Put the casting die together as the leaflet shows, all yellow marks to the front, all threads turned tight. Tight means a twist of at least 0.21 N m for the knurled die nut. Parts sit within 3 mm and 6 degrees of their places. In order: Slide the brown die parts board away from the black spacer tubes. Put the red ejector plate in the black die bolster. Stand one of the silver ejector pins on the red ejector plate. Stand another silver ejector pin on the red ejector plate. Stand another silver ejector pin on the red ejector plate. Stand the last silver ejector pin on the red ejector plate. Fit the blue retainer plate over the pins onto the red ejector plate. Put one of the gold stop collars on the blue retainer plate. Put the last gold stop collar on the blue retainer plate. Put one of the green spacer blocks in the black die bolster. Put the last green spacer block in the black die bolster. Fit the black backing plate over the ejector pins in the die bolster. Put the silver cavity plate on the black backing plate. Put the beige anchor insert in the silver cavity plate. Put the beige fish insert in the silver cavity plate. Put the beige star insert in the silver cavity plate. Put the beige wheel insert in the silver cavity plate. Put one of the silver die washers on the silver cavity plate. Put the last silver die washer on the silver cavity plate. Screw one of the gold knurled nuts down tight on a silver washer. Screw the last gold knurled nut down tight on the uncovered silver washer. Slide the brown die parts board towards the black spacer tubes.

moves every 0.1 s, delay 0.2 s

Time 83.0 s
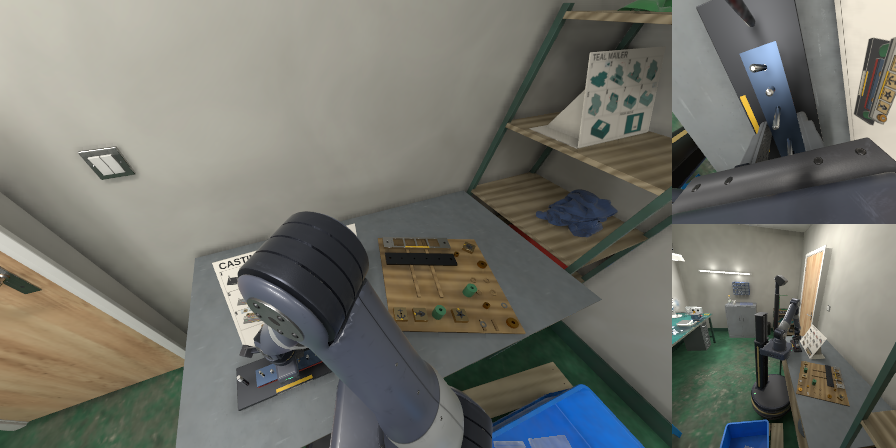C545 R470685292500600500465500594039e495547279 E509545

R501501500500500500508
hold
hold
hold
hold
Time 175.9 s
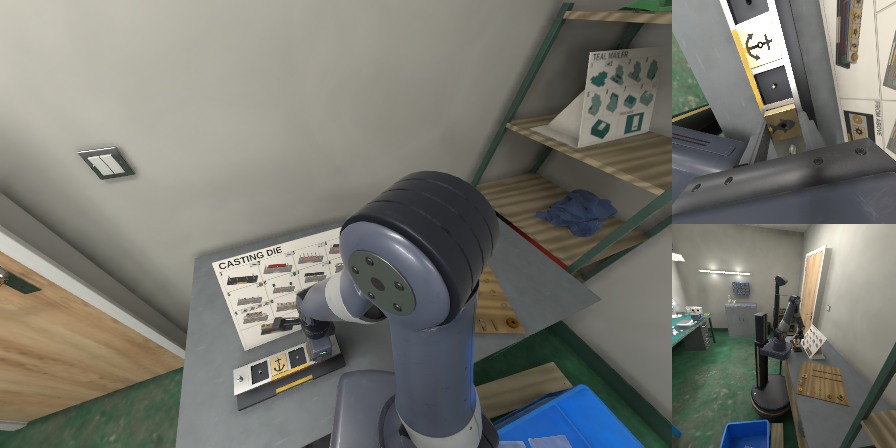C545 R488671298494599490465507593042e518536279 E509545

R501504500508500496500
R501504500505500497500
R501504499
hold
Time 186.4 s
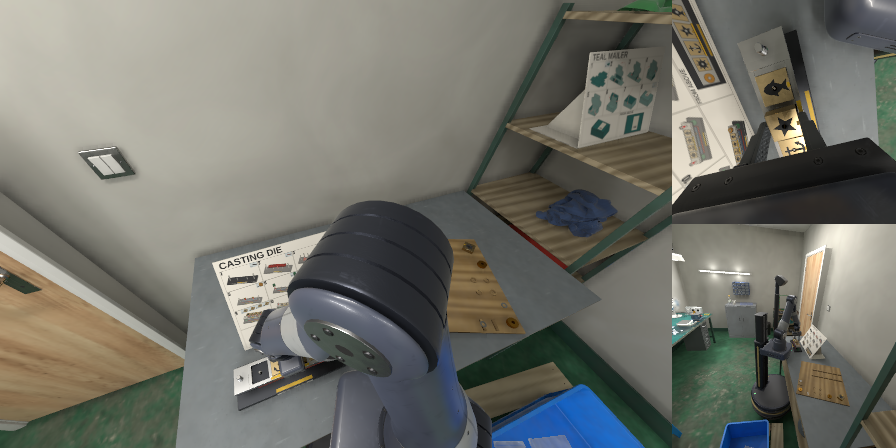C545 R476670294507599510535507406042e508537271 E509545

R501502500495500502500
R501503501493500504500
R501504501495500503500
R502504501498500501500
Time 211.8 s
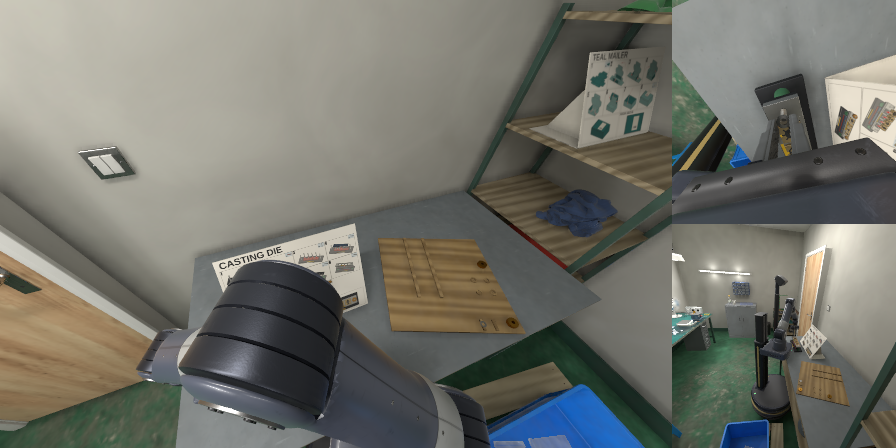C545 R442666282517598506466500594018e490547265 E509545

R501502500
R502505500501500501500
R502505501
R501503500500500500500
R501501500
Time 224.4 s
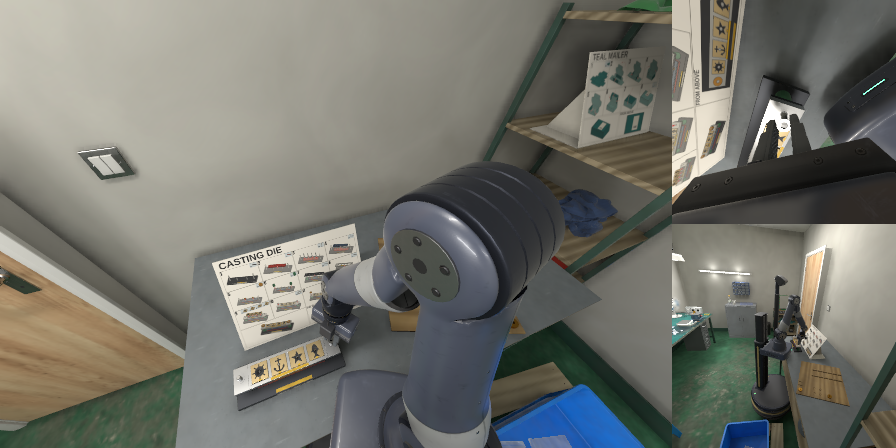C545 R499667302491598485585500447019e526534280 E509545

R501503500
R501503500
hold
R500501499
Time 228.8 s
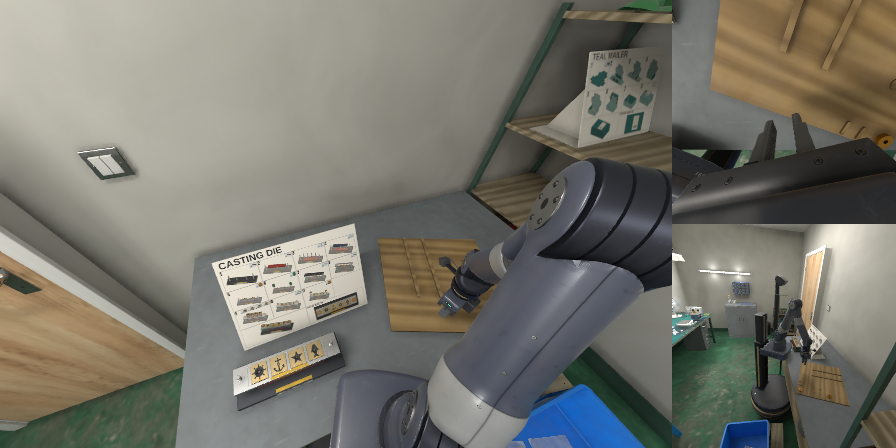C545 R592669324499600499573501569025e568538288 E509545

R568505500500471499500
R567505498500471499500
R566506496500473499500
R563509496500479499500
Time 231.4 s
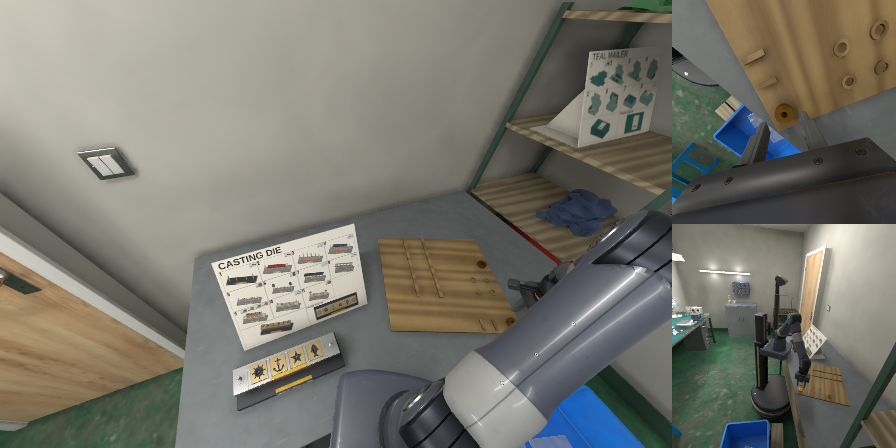C545 R645679323500600499514501599044e599557292 E509545

R499523499501500500500
R500528499
R500519499
R499509500
hold
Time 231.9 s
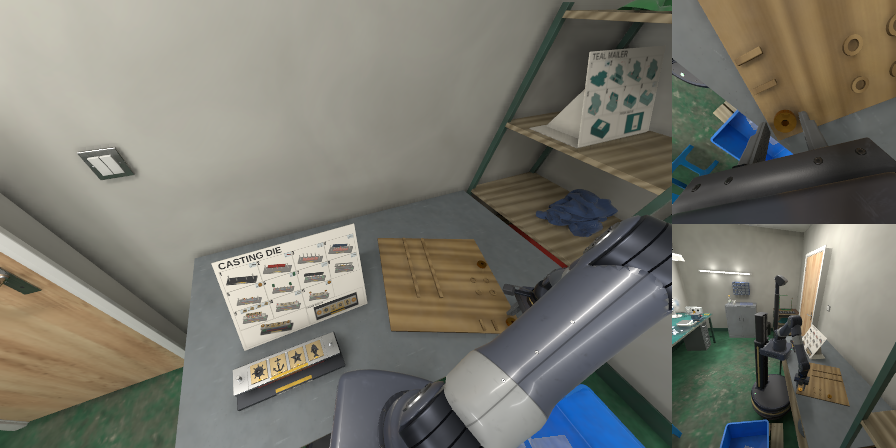C545 R645688323500600500514500599044e603562295 E509545

hold
hold
R500499499500500500460
R500499499500500500460
R500499500500500500461
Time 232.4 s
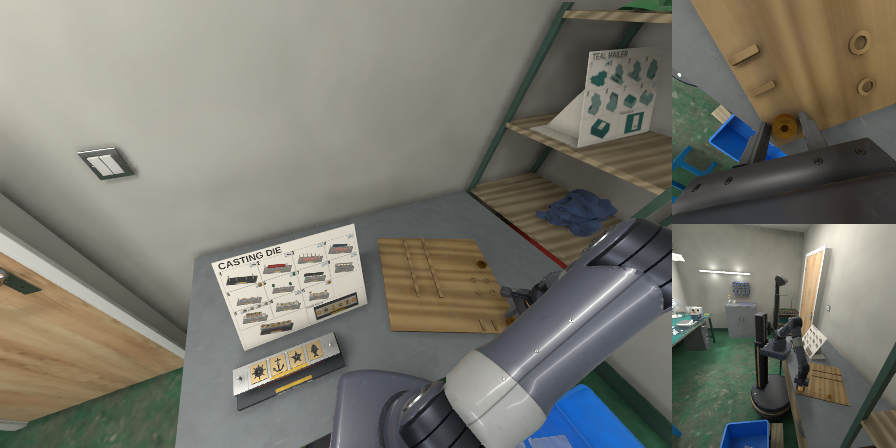C545 R644690323500600500514500599043e603563295 E509545

hold
hold
R499500499
hold
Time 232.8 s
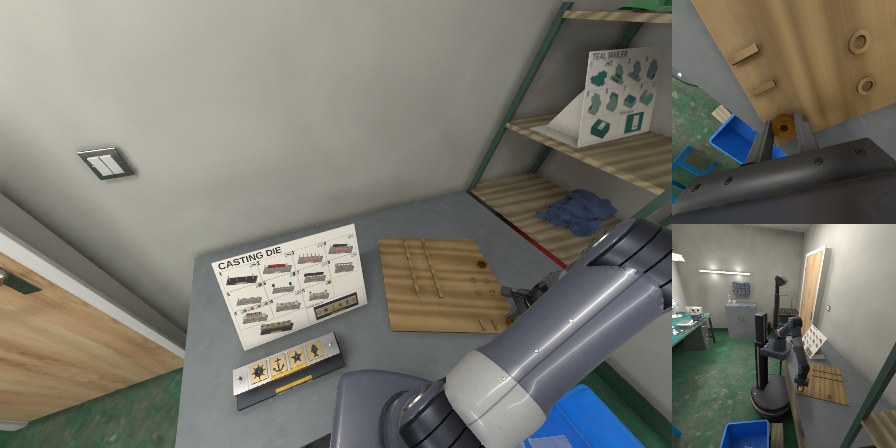C545 R645690323500600500514500599031e603563295 E509545

hold
R491485500
R480472501500498500500
R460471503500491499500
R442480503500483500500
R434484503500475500500
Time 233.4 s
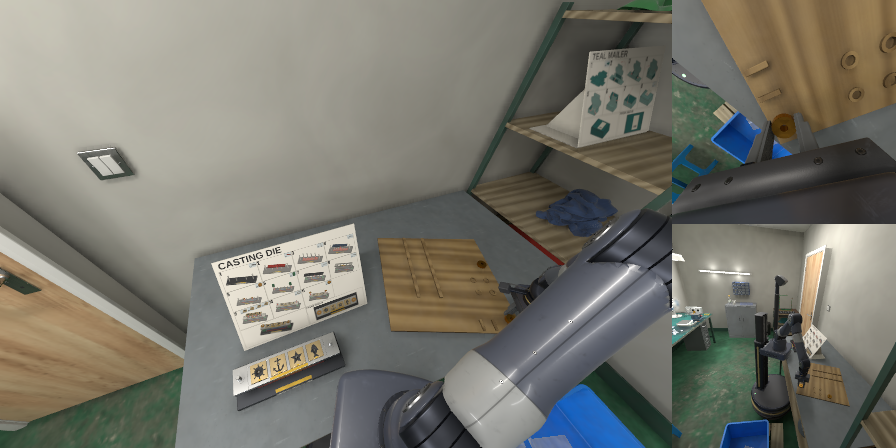C545 R635681324501600500508500600031e595554293 E509545

R433487503500470501500
R433488502500468501500
R433487500500467501500
R431486498500467501500
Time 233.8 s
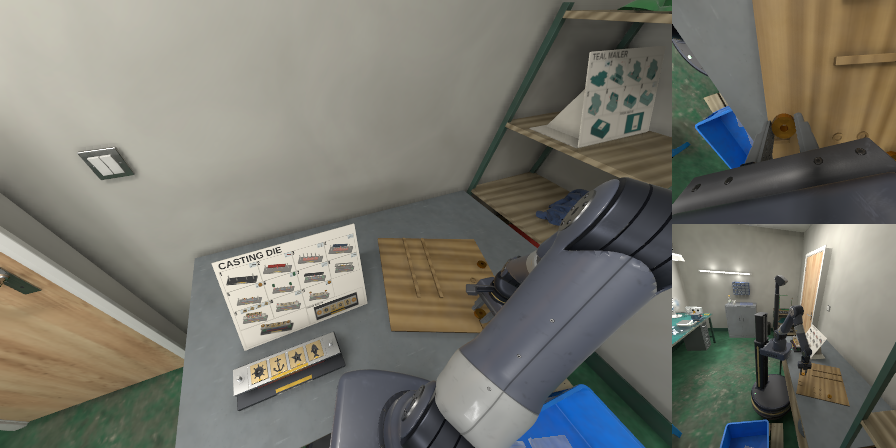C545 R606675325501600500467500594031e577544292 E509545

R432487496500467500500
R433488494500468500500
R432487492500467501500
R433487490500467501500
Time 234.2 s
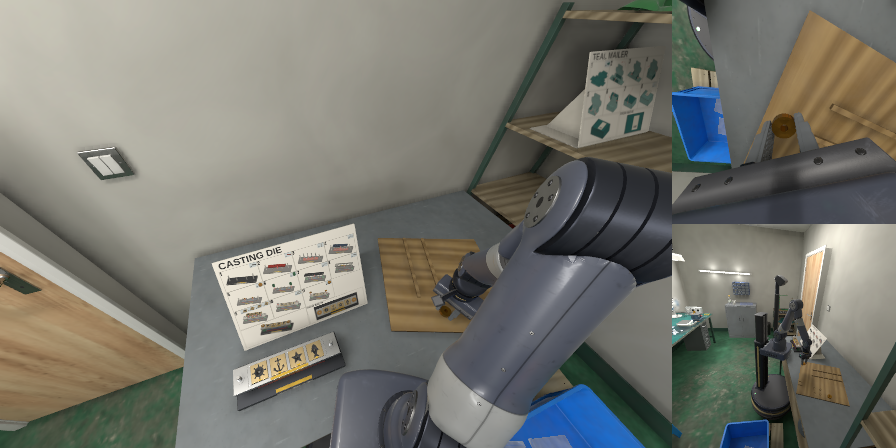C545 R577669323501600500426501567031e559536287 E509545

R434487489500468501500
R434487487500468501500
R434487485500467502500
R435487483499467502500
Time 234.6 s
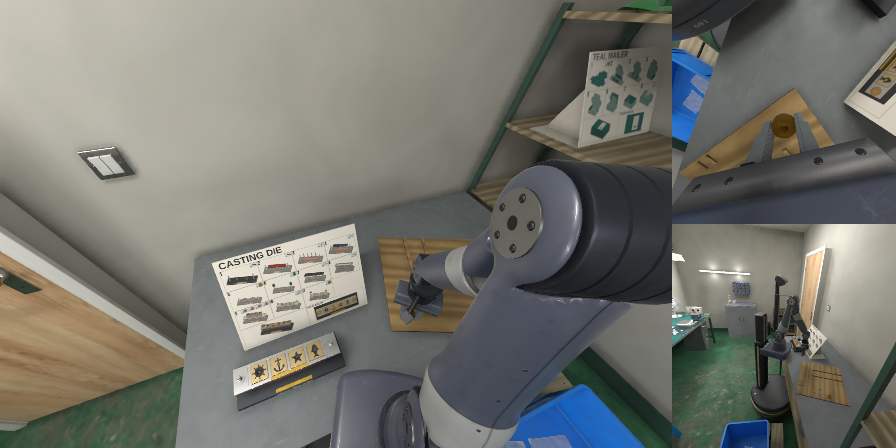C545 R548664318501600501403501524031e545531277 E509545

R435487481499468501500
R436488479500468501500
R435490478500469501500
R441498480499477501500
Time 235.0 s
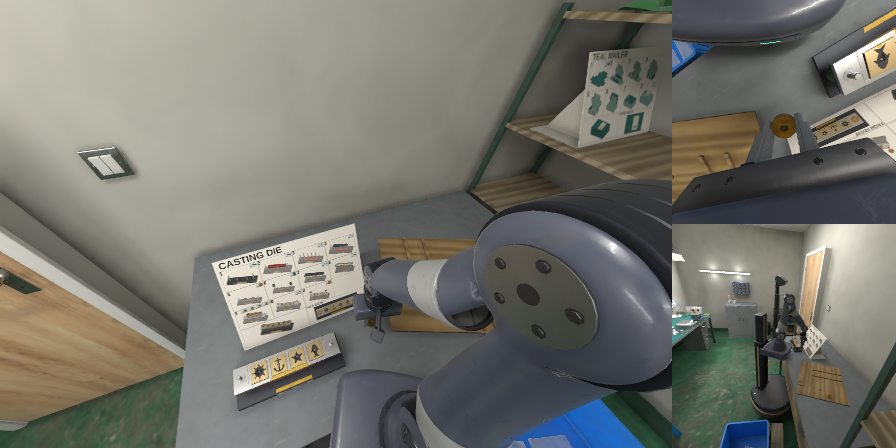C545 R520658310501600501403501474031e539529267 E509545

R448506483499485501500
R468515490499492501500
R488519496
R498514500
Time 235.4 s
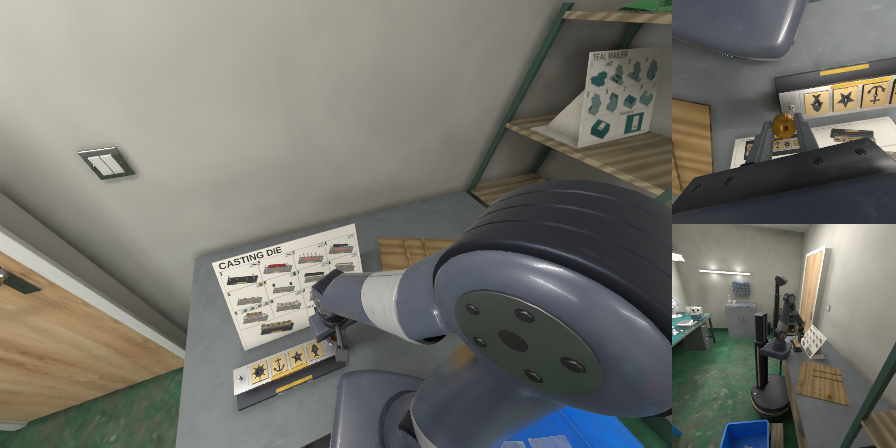C545 R499661302501600500413501451031e530531270 E509545

R500506500
hold
R501500500
hold
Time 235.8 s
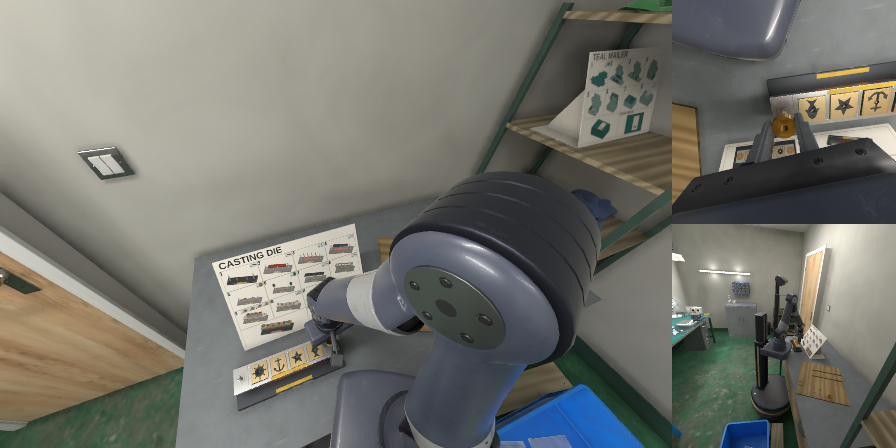C545 R498665302500600500413500451031e526532273 E509545

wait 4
R502500500
hold
hold
hold
R501501499
R501503499
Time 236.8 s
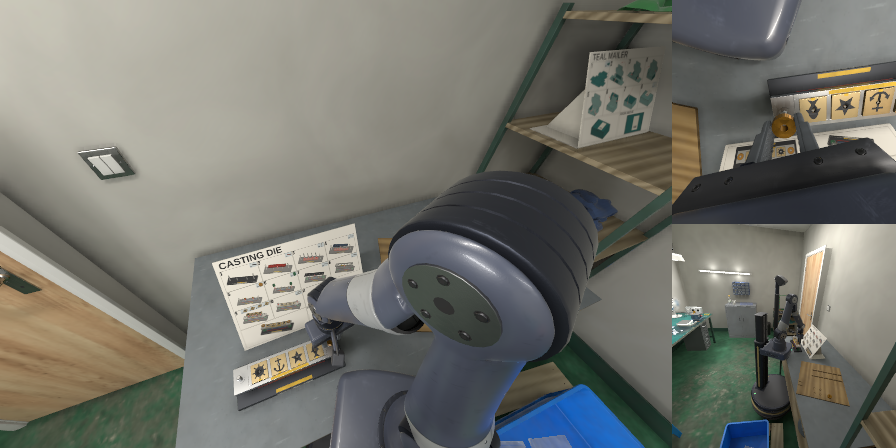C545 R499665302500600500413500451031e526532273 E509545

R501505499501500501500
R501507500
R501507500500500500500
R500505500
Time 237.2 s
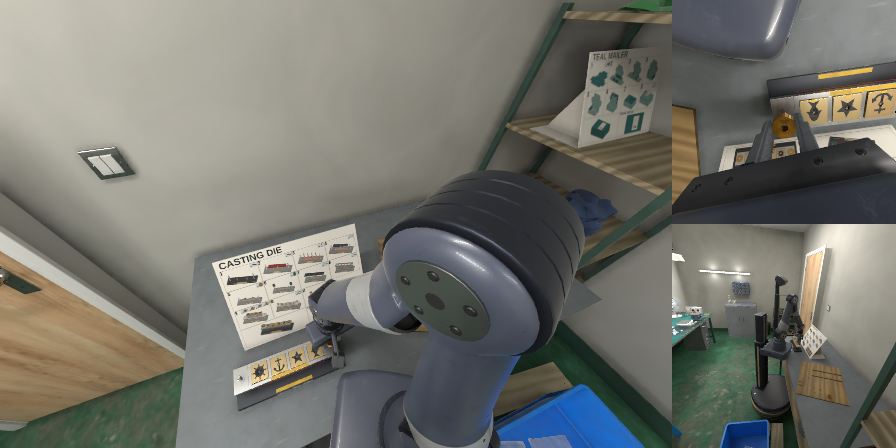C545 R499667302500600501413500451031e525533275 E509545

R500505500
R501505500
R501503500
hold
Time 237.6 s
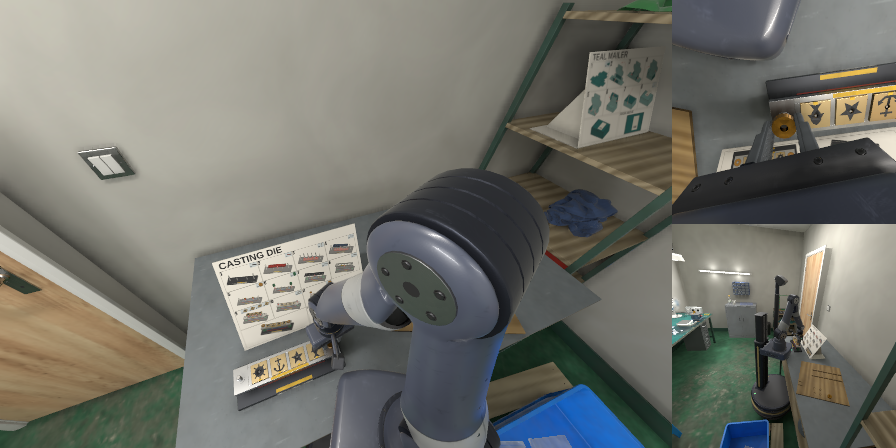C545 R499670302500600500413500451031e522534277 E509545

hold
R501500500500525500500
R501500500500550501500
R501500500500558501500
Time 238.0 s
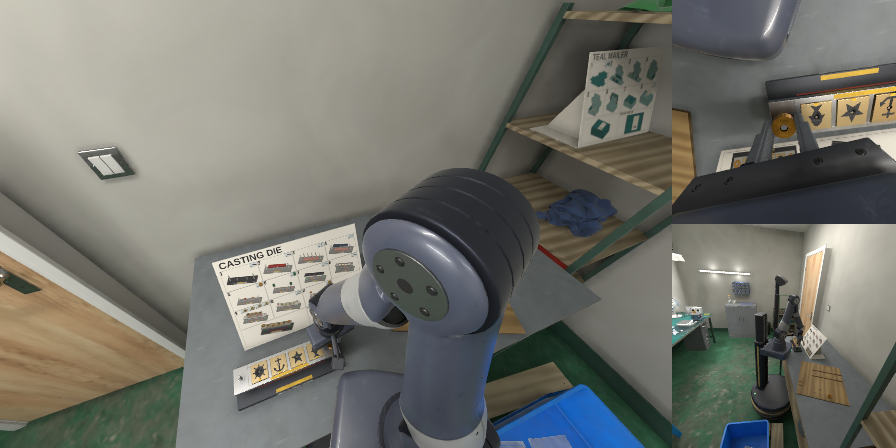C545 R499670302500600500406500465031e522534278 E509545

R501500500500558500500
R501500500500559500500
R501500500500560501500
R501500500500559501500
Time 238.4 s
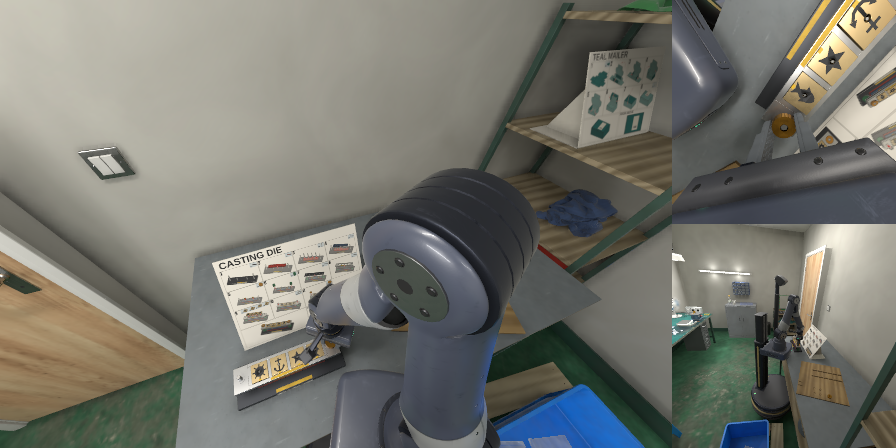C545 R499670302500600501414500550031e522534277 E509545

R501500500500559501500
R501500500500560501500
R501500500500559501500
R501500500500559501500
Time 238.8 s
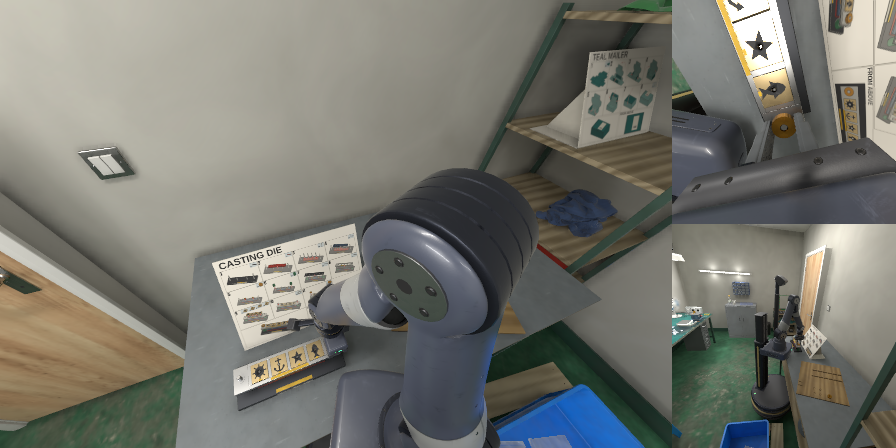C545 R499670302500600501486499599031e522534277 E509545

R501500500500560500500
R501500500500559500500
R501500500500558501500
R501500500500559501500
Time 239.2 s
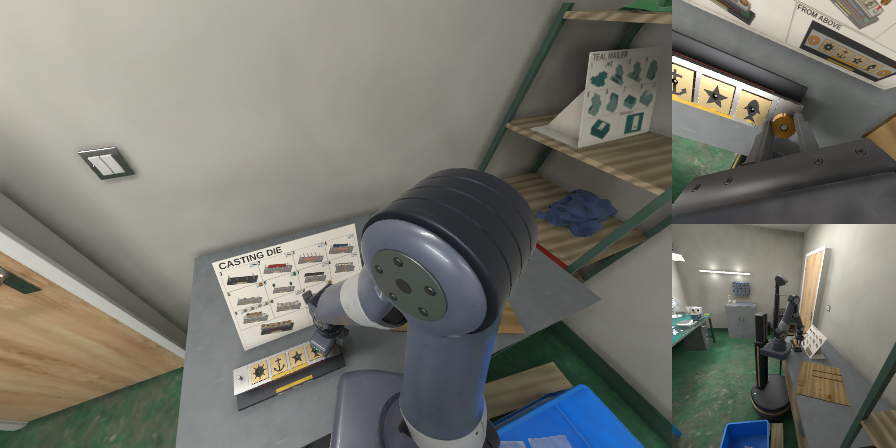C545 R499670302500600501568499573030e522534278 E509545

R501500500500560501500
R501500500499560501500
R501500500499559501500
R501500500500559501500
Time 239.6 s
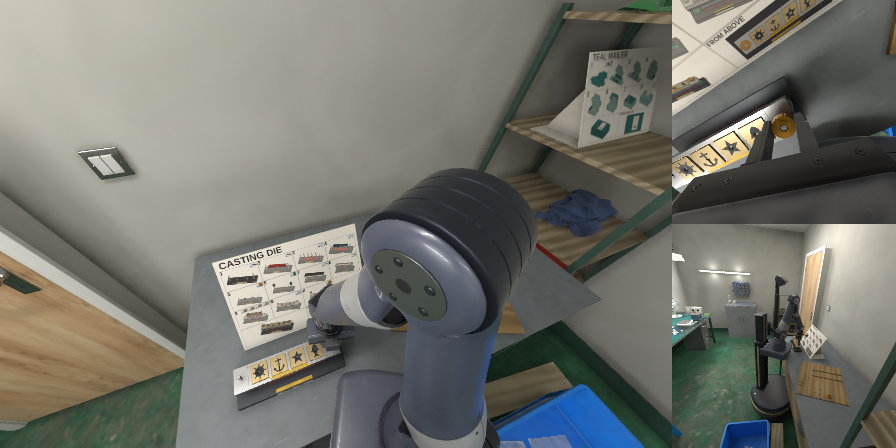C545 R499670302500600500600500492030e522534278 E509545

R501500500500560500500
R501500500500559500500
R501500500500558501500
R501500500500558501500
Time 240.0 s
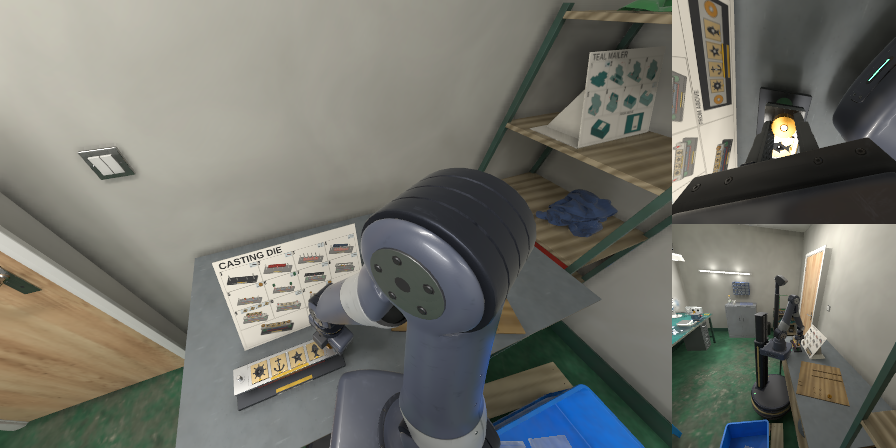C545 R499670302500600500556500417030e522534278 E509545

R500500500500560501500
R500500500500560500500
R500500500500556500500
R500500500500534501500
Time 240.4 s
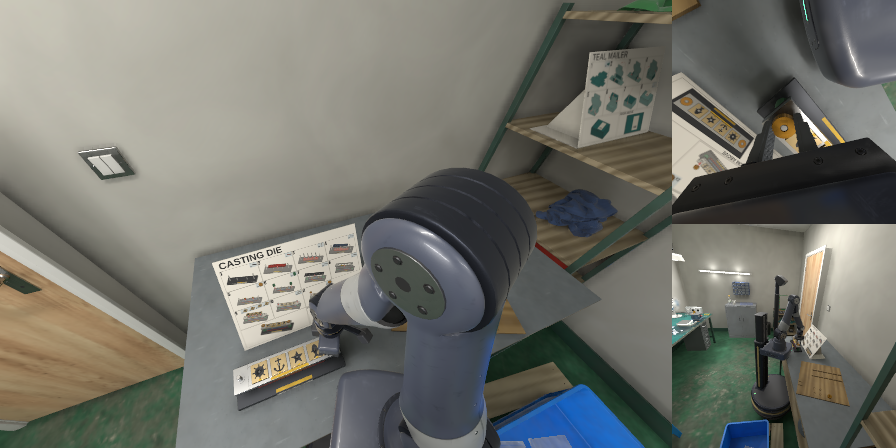C545 R499671302500600500470500405029e522534278 E509545

hold
hold
hold
R501500500500477500511
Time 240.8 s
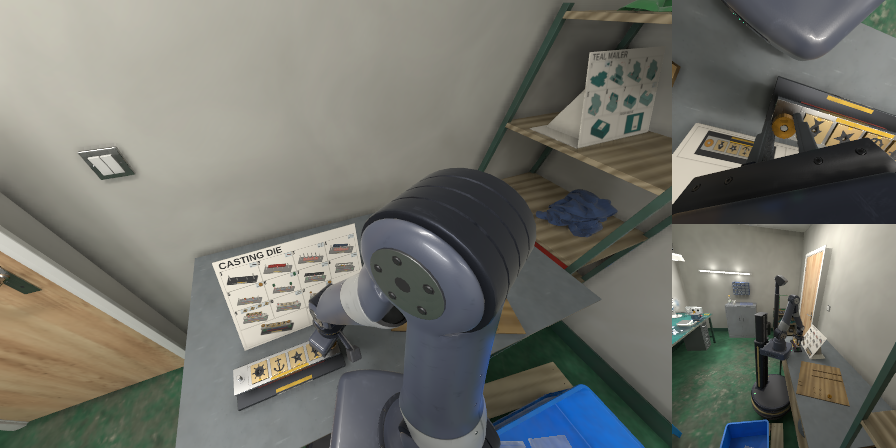C545 R499671302500600500443500418029e522534278 E509545

R501500500500454500500
R501500500500445500500
R501499500500445500500
R501499500500445500500
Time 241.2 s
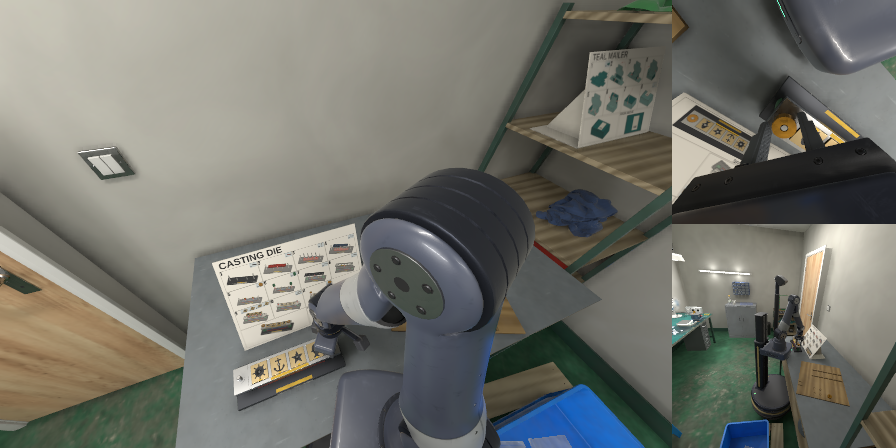C545 R499671302500600500494500400040e522534278 E509545

R501499499500445500500
R501500499500444500500
R501500500500444500500
R501500500500444500500
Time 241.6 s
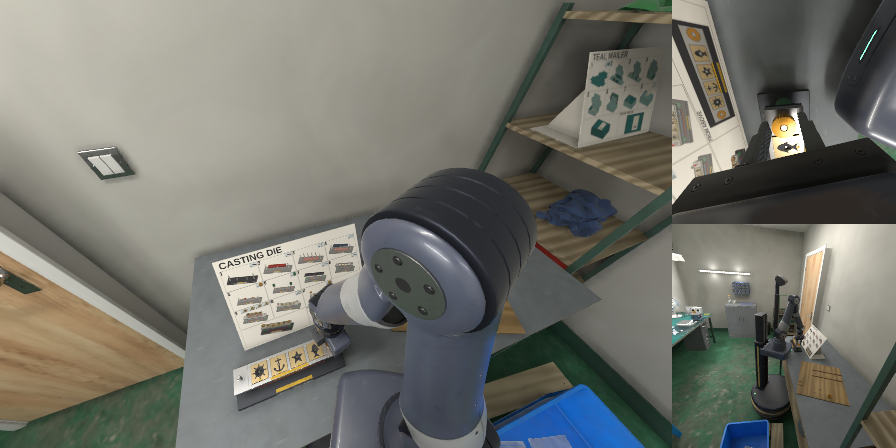C545 R499671302500600500570500429040e522534278 E509545

R500499500500444500500
R500499500500445500500
R501499500500445500500
R501500500500444500500
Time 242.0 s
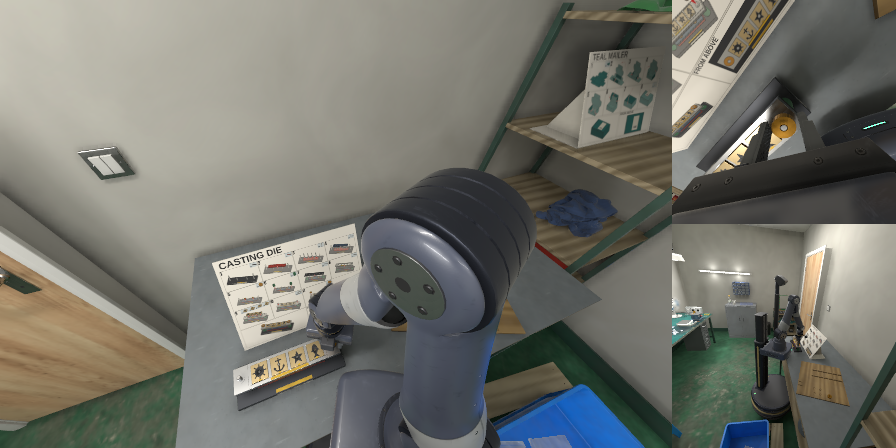C545 R499670302500600500600500504040e522534278 E509545

R501500499501445500500
R501499499501444500500
R501499500500445500500
R501500500500445499500
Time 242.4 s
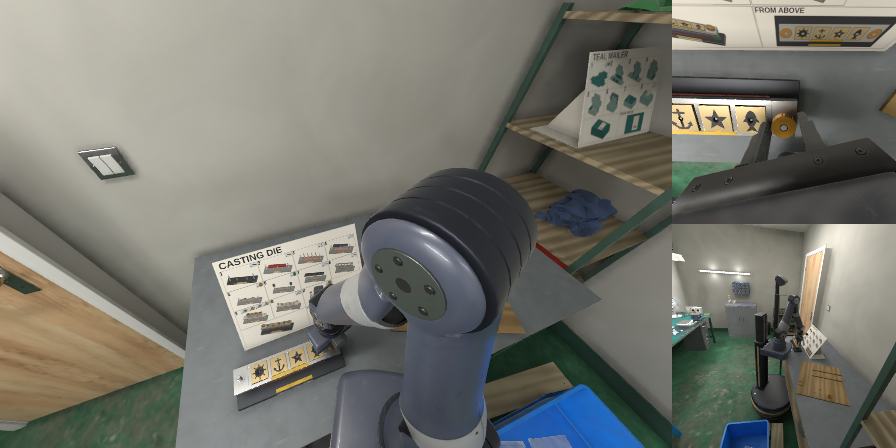C545 R499670302500600501563500578040e522534277 E509545

R501500500500446499500
R501499500500444500500
R501499500500445500500
R501499499501445500500
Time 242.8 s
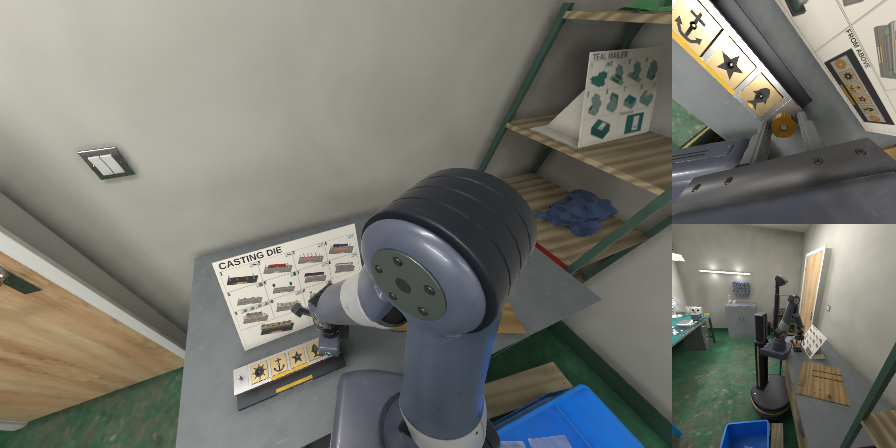C545 R499670302500600500485500599040e522534278 E509545

R500500500501445500500
R501500500500445500500
R501499500500444500500
R501499500500446500500
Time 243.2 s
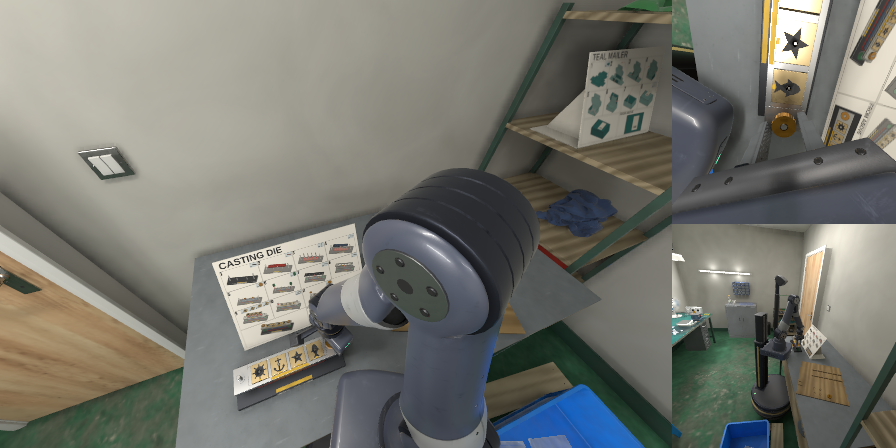C545 R499670302500600500416500554040e522534278 E509545

R501500499500446500500
R501500500500445500500
R501499500501449500500
R501499500501468500500
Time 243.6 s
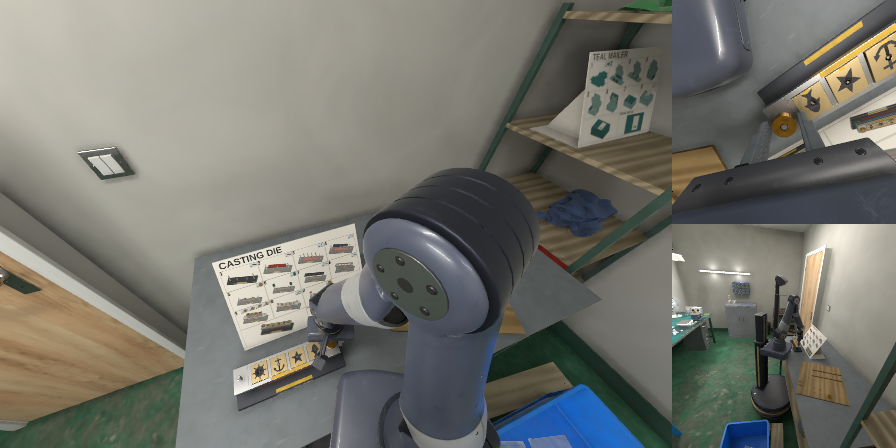C545 R499670302500600500403500474040e522534278 E509545

hold
R500500499500499500500
hold
R501499500500504500460
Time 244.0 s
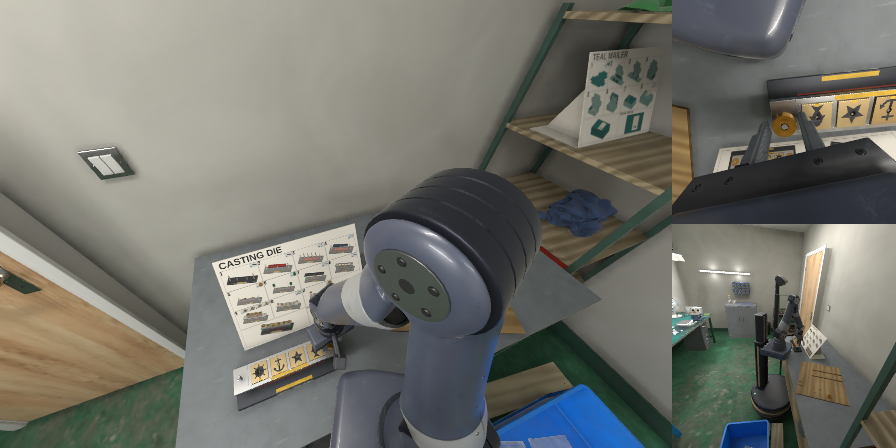C545 R499670302500600501414500448040e522534277 E509545

R501499500500525500500
R501500500500547501500
R501500500500557501500
R501500500499559500500
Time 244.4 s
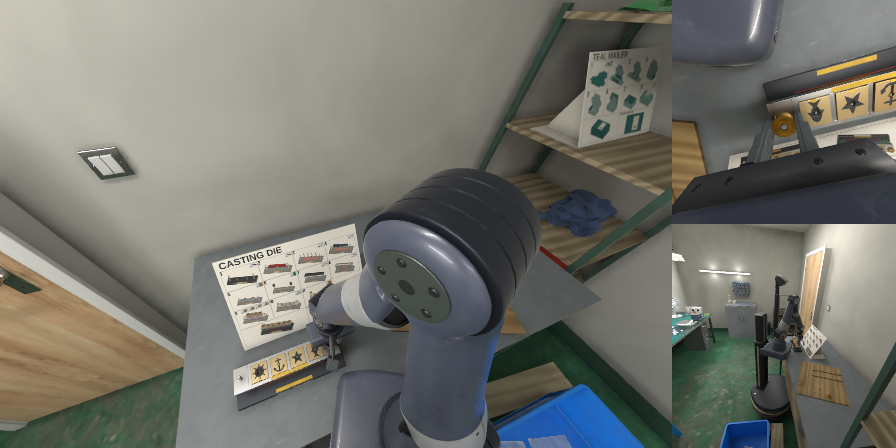C545 R499670302500600501402500482029e522534277 E509545

R501500500499559501500
R501500500500559501500
R501500500500559500500
R501500500500559500500
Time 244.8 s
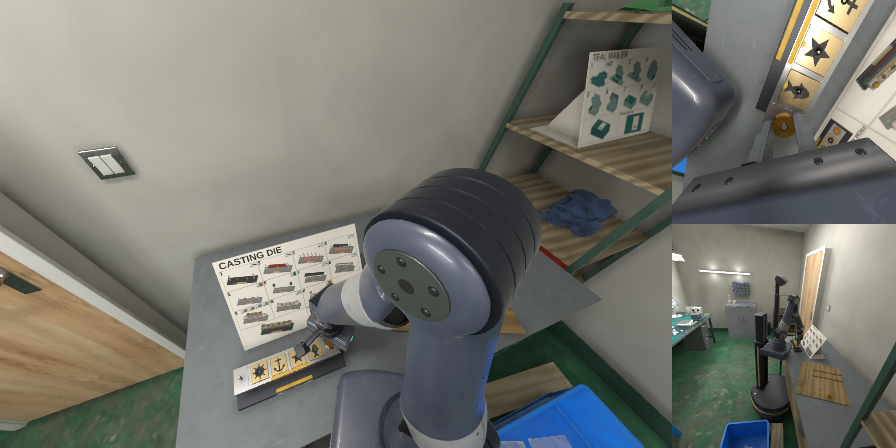C545 R499670302500600500425499566029e522534277 E509545

R501500500500560500500
R501500500500560501500
R501500500500559501500
R501500500500559500500
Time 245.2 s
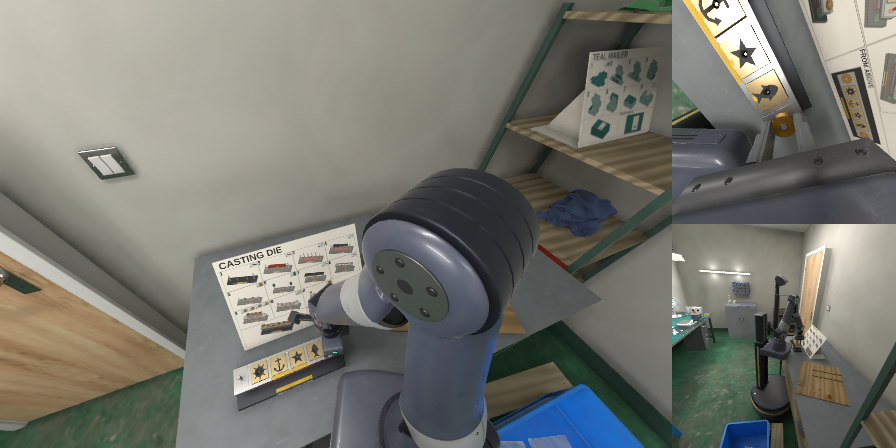C545 R499670302500600501505499600029e522534277 E509545

R501500500500559501500
R501500500500559501500
R501500500499558501500
R501500500499559501500
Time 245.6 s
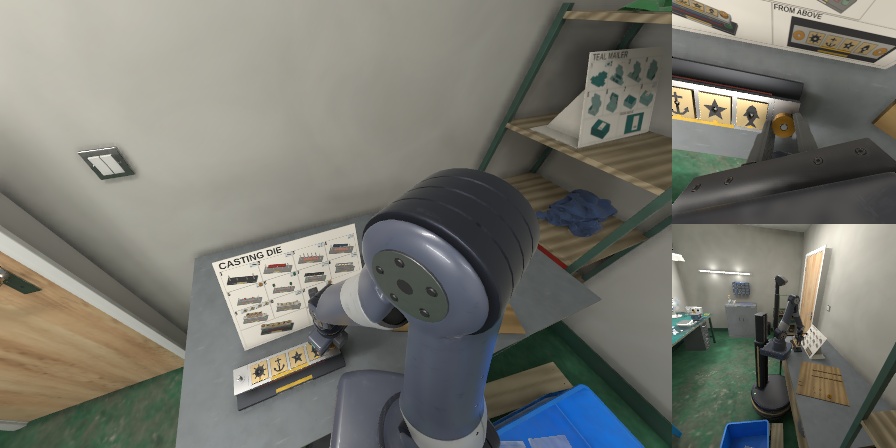C545 R499670302500600501581499558029e522534277 E509545

R501500500500560501500
R501500500500559501500
R501500500500559501500
R501500500500559501500
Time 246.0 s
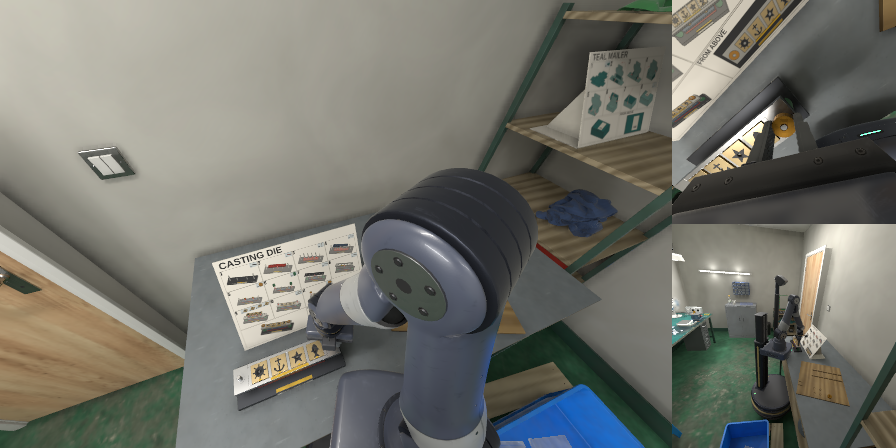C545 R499670302500600500596500472029e522534278 E509545

R501500500500560501500
R501500500500559501500
R501500500500559501500
R501500500500559501500
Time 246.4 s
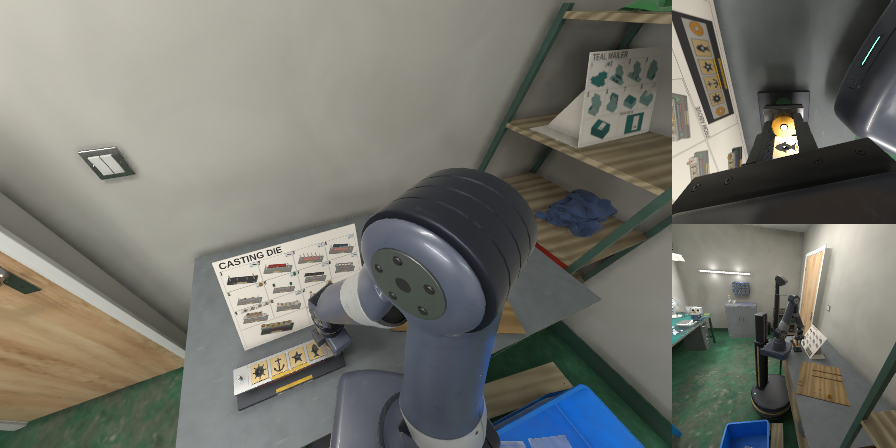C545 R499670302500600500538500408029e522534278 E509545

R501500500500559501500
R501500500500556500500
R501500500500535500500
hold
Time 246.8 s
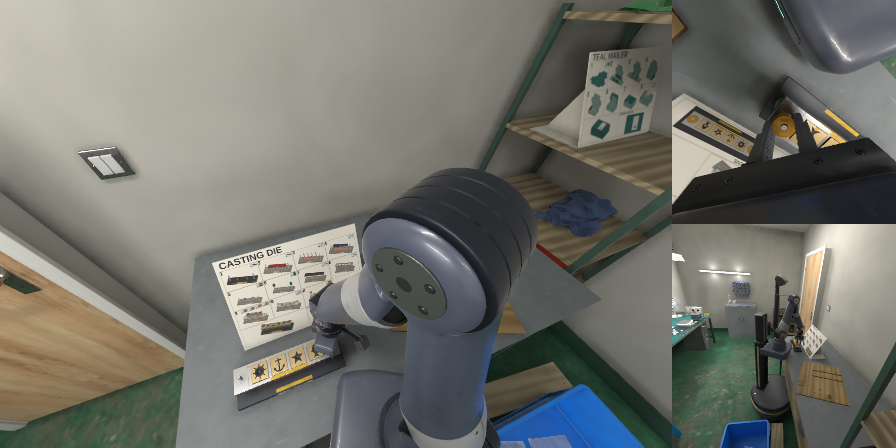C545 R499670302500600500453500411029e522534278 E509545

R501500500500502500500
hold
hold
R501500500500475500511
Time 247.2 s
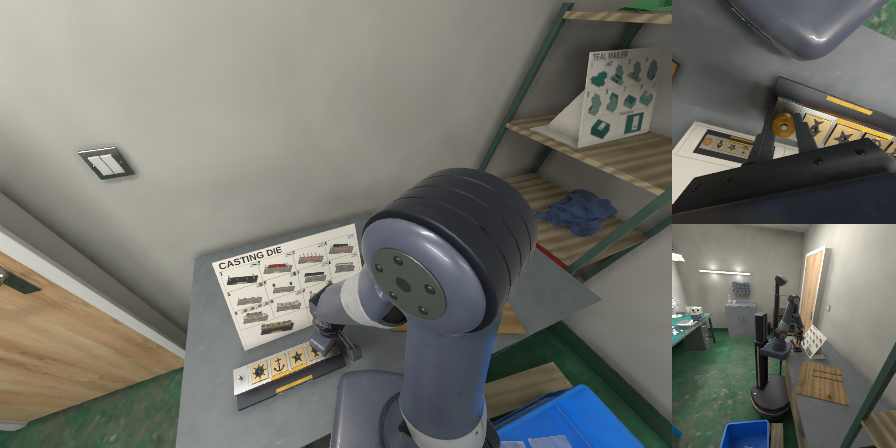C545 R499670302500600500444500417029e522534278 E509545

R501500500501450500500
R501500500501441500500
R501499500500440500500
R501499500500442500500
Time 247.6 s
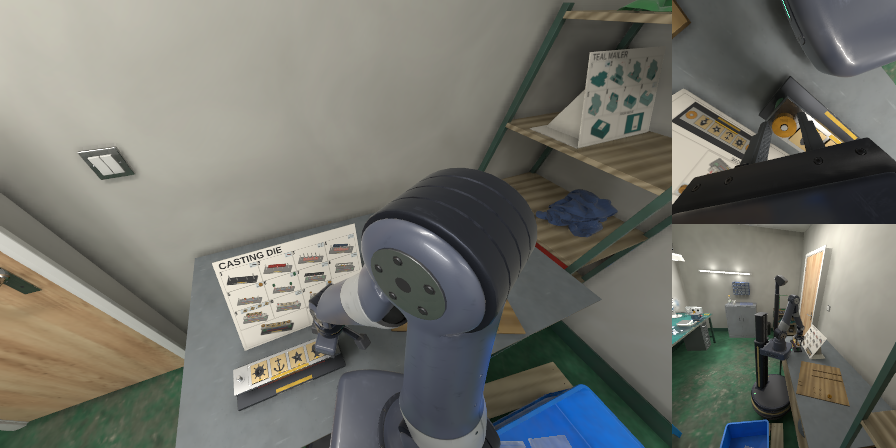C545 R499671302500600501501501400040e522534278 E509545

R500499500500441500500
R500500499500440500500
R501500499500441500500
R501500500500441500500
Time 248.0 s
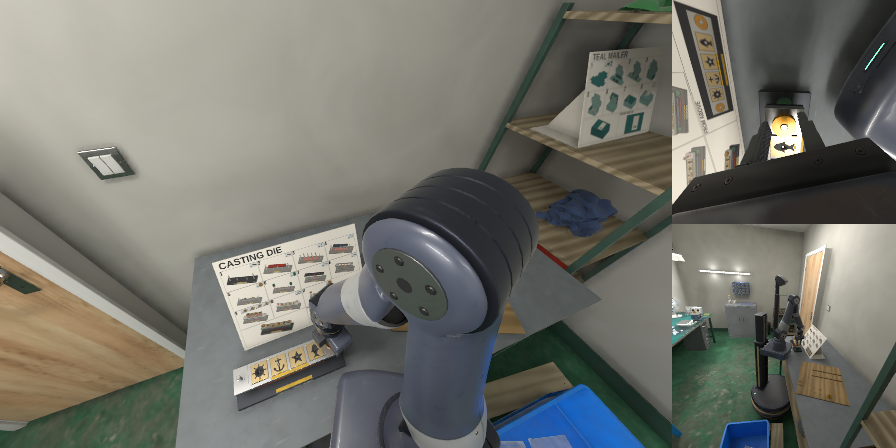C545 R499670302500600500579500438040e522534278 E509545

R501499500501441500500
R501499500501441500500
R501499500500441499500
R501500500500441499500
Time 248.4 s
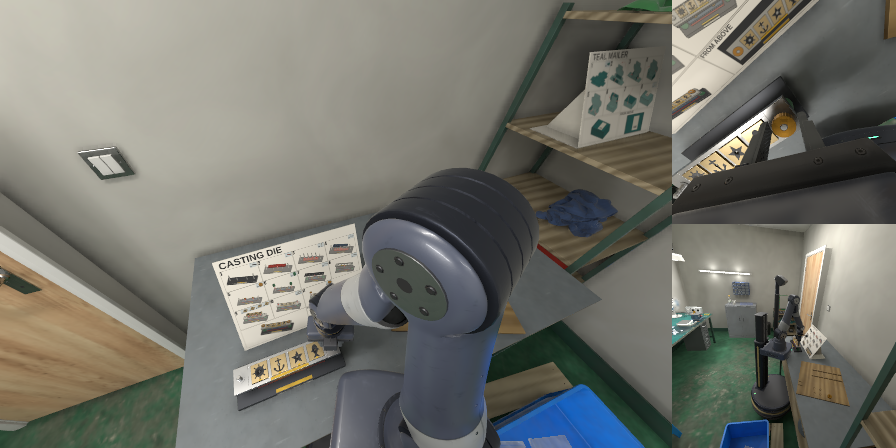C545 R499670302500600501597500523040e522534277 E509545

R501500500500441500500
R501499499500441500500
R501499500501441500500
R501500500501440500500
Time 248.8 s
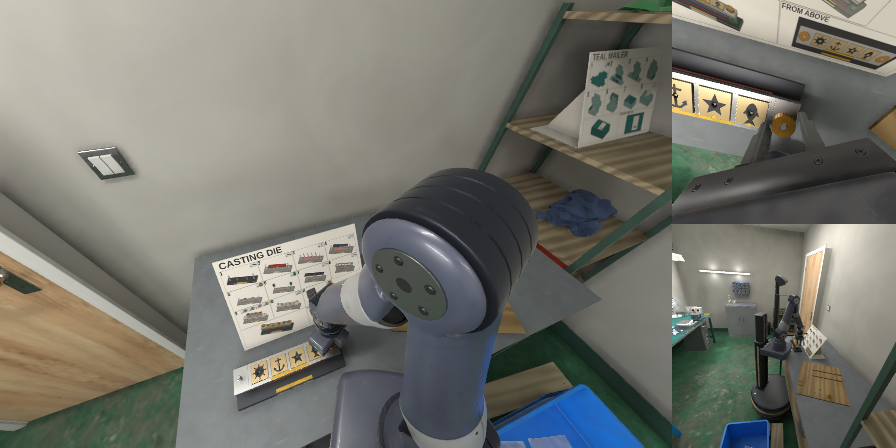C545 R499670302500600500543500590040e522534277 E509545

R501500500500441500500
R501499499500441499500
R501499500500441499500
R500500500500441500500
